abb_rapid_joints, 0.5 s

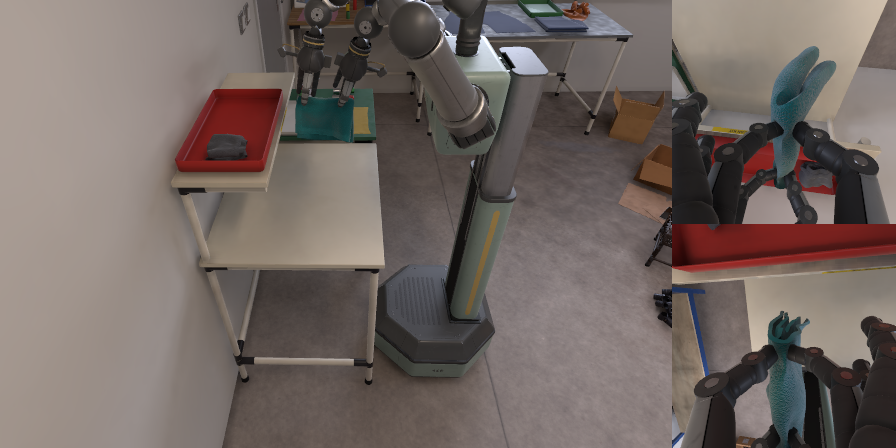R joints 137 11 -104 93 -70 35 -93, 513 44 457, 21 16 -96, 4 -99 -16, 5, tips 0 -14 144, 23 78 145, 0 8 144, -23 77 145. L joints 147 27 -98 126 -71 32 104, 404 46 455, 32 -10 -94, 3 100 -9, 4, tips 0 17 143, 23 -78 145, 0 -5 147, -23 -78 145. Torso joints 768. Base. Camera 366 1243 1039, 4 -74 -67, -100 -3 -2
T_ROB_R: MoveAbsJ [137.4,10.7,-103.9,93.4,-69.9,34.9,-92.5], vmax, fine, tool0;
T_ROB_R: g_MoveTo 4.9;
T_ROB_R: Set_thumb [0.0,-14.3,143.6];
T_ROB_R: Set_index [23.0,77.8,144.8];
T_ROB_R: Set_middle [0.0,8.3,144.5];
T_ROB_R: Set_ring [-23.0,77.2,145.0];
T_ROB_L: MoveAbsJ [147.2,26.6,-97.5,125.9,-70.8,32.4,104.2], vmax, fine, tool0;
T_ROB_L: g_MoveTo 4.4;
T_ROB_L: Set_thumb [0.0,16.7,142.7];
T_ROB_L: Set_index [23.0,-77.7,145.0];
T_ROB_L: Set_middle [0.0,-5.4,146.6];
T_ROB_L: Set_ring [-23.0,-78.0,145.2];
Set_torso [767.9];
Set_base [0.0,0.0,0.0];

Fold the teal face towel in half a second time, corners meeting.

T_ROB_R: MoveAbsJ [136.4,2.5,-112.5,66.1,-65.0,41.6,-109.1], vmax, fine, tool0;
T_ROB_R: g_MoveTo 0.0;
T_ROB_R: Set_thumb [0.0,7.4,133.1];
T_ROB_R: Set_index [23.0,78.5,144.7];
T_ROB_R: Set_middle [0.0,-22.6,125.0];
T_ROB_R: Set_ring [-23.0,78.1,144.9];
T_ROB_L: MoveAbsJ [153.2,16.9,-113.6,103.3,-71.2,33.9,84.1], vmax, fine, tool0;
T_ROB_L: g_MoveTo 0.0;
T_ROB_L: Set_thumb [0.0,-3.0,133.7];
T_ROB_L: Set_index [23.0,-77.4,145.1];
T_ROB_L: Set_middle [0.0,29.7,121.3];
T_ROB_L: Set_ring [-23.0,-78.2,145.3];
Set_base [0.0,-0.1,0.0];
